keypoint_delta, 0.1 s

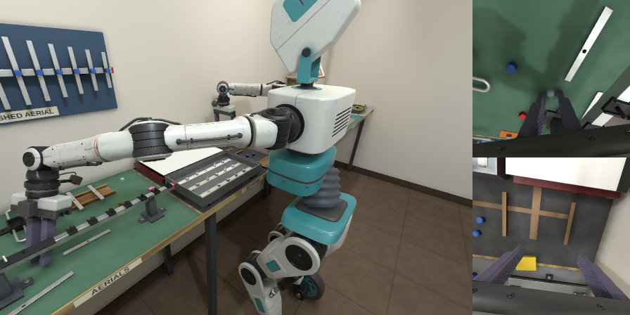R -49 418 1238, 7 99 8, -77 0 64, 110. L -491 490 402, -6 93 -37, 99 0 -17, 26. Base. Camera 1306, 1 42 91, 100 -3 0

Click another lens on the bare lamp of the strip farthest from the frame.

R500500500 L500501500474500504526500495 B500500500
